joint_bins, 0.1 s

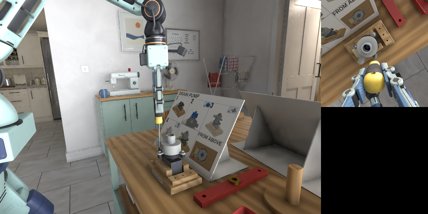R joints -14 29 -39 97 21 61 165, 508 -128 265, 0 1 -100, -28 -96 -1, 31. Torso joints 369. Base. Camera 287 -657 374, 39 90 -20, 91 -40 -4

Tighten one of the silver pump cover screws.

127 126 128 128 126 129 127 41 128 128 128 128
